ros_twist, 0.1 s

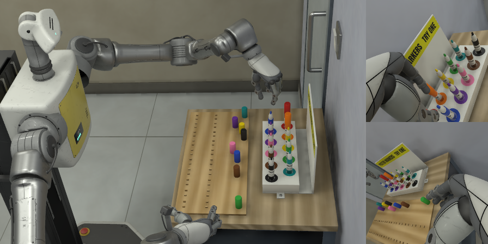R 521 -346 177, -27 91 -32, 93 16 -34, 104, tips 9 -10 133, 25 112 135, 6 113 135, -11 113 131. L 726 133 183, 2 -1 -100, -80 60 -3, 19, tips 15 -26 134, 16 -76 136, 7 -47 80, -10 -43 71. Base. Camera 708 -1314 1269, -14 77 -63, 99 10 -10

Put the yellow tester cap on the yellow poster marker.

right_twist: {linear: {x: 0.001, y: -0.003, z: -0.002}, angular: {x: 0.00, y: 0.00, z: 0.00}}
right_gripper: {position: 0.104}
right_thumb: {thumb_x: 0.000, thumb_y: 0.000, thumb_z: 0.000}
right_index: {index_x: 0.000, index_y: 0.000, index_z: 0.000}
right_middle: {middle_x: 0.000, middle_y: 0.000, middle_z: 0.000}
right_ring: {ring_x: 0.000, ring_y: 0.000, ring_z: 0.000}
left_twist: {linear: {x: -0.147, y: 0.057, z: -0.076}, angular: {x: 0.03, y: 0.04, z: 0.72}}
left_gripper: {position: 0.019}
left_thumb: {thumb_x: 0.000, thumb_y: 0.000, thumb_z: 0.000}
left_index: {index_x: 0.000, index_y: 0.000, index_z: 0.000}
left_middle: {middle_x: 0.000, middle_y: 0.000, middle_z: 0.000}
left_ring: {ring_x: 0.000, ring_y: 0.000, ring_z: 0.000}
cmd_vel: {linear: {x: 0.000, y: 0.000}, angular: {z: 0.00}}
